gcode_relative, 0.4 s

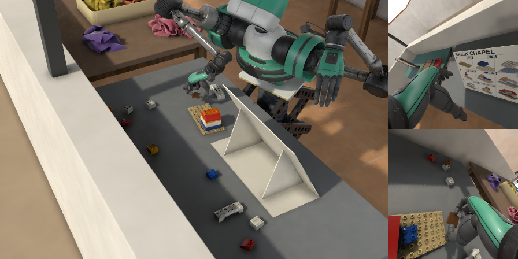R 384 -123 55, -2 -1 -100, 43 -90 0, 16, tips 17 25 107, 17 67 108, 7 45 63, -10 43 56, -22 42 51. L 390 423 337, 0 0 -100, -91 -42 0, 96, tips 15 12 123, 21 -106 124, 4 -106 125, -13 -107 122, -28 -104 102. Base. Camera 1584 971 1189, -57 -53 -63, -68 73 0

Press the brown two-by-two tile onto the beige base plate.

T1 G91 G1 X22.5 Y29.9 Z1.7 A0.0 B0.0 C25.1 S0.6
